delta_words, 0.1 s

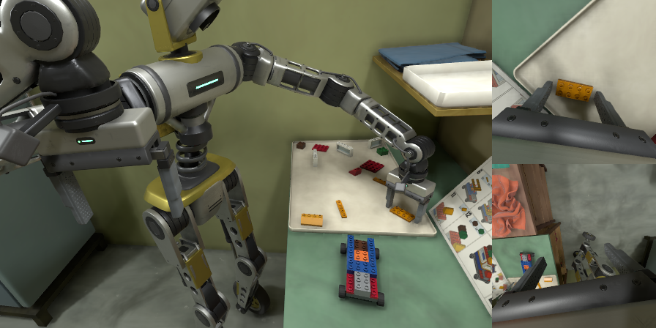R -169 209 271, 0 100 0, -100 0 2, 110. L 412 590 646, 0 100 0, -53 0 85, 79. Base. Camera 609, -5 51 86, 99 10 0

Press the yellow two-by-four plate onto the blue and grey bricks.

R right 0 L down 1 tipaway 0
